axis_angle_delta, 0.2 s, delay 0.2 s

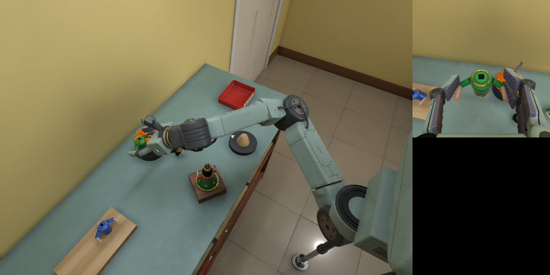R 861 123 230, 80 12 -59, 15 -99 0, 80. Base. Camera 444 407 865, 31 -52 -80, -85 -52 0

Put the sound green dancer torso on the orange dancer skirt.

position: 0.2 -7.4 2.0; rotation: 0.01 -0.01 1.00 1.6; gripper: 7.0
base: 0.0 0.0 0.0
